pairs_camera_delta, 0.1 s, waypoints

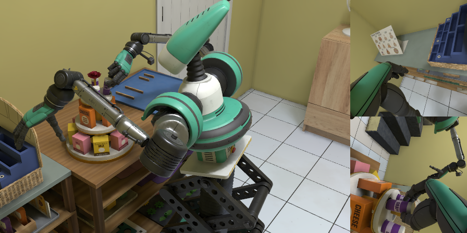R -265 -140 1576, -78 60 18, 21 53 -82, 21, tips 15 29 124, 24 64 125, 7 64 126, -10 43 56, -22 42 50. L -392 68 1161, -1 86 51, 99 -7 14, 96, tips 15 12 123, 21 -106 124, 4 -106 125, -13 -107 122, -28 -104 102. Base. Camera 1753, 2 -86 -52

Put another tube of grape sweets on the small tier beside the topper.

R: position x=+5 y=+3 z=+3 rotation rx=+0.2 ry=+0.6 rz=-1.0 grip=-14 thumb thumb_x=+2 thumb_y=+25 thumb_z=-9 index index_x=-2 index_y=-11 index_z=-3 middle middle_x=-1 middle_y=-14 middle_z=-5 ring ring_x=+0 ring_y=+0 ring_z=+0 little little_x=+1 little_y=+0 little_z=+0 | L: position x=+0 y=+0 z=+1 rotation rx=+0.0 ry=-0.1 rz=+0.4
